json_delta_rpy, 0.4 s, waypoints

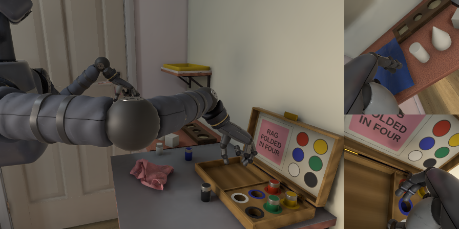R 691 -199 884, 1 0 -100, 95 -30 1, 39, tips 15 19 124, 24 74 125, 6 74 126, -10 40 66, -21 39 60. L 431 430 950, 0 0 -100, -100 0 0, 96, tips 15 12 123, 23 -106 124, 6 -106 125, -10 -40 67, -21 -39 60. Base. Camera 307 -790 1216, 28 92 -26, 96 -29 0

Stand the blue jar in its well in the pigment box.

{"right": {"position": {"x": -37.3, "y": 147.9, "z": -0.2}, "rotation": {"roll": 0.1, "pitch": 0.1, "yaw": 17.6}, "thumb": {"thumb_x": 0.6, "thumb_y": 0.5, "thumb_z": 0.0}, "index": {"index_x": 0.0, "index_y": 0.1, "index_z": 0.0}, "ring": {"ring_x": 0.0, "ring_y": 0.0, "ring_z": 0.1}, "little": {"little_x": -0.6, "little_y": 0.0, "little_z": 0.3}}, "left": {"position": {"x": 0.2, "y": 0.3, "z": -0.2}, "thumb": {"thumb_x": 0.0, "thumb_y": -0.3, "thumb_z": 0.1}, "index": {"index_x": -0.1, "index_y": -0.1, "index_z": 0.0}, "middle": {"middle_x": 0.1, "middle_y": 0.0, "middle_z": 0.0}, "ring": {"ring_x": -0.1, "ring_y": -0.1, "ring_z": -0.3}, "little": {"little_x": -0.4, "little_y": -0.2, "little_z": 0.3}}, "base": {"forward": 0.1, "left": 0.0, "turn_left": 0.0}}
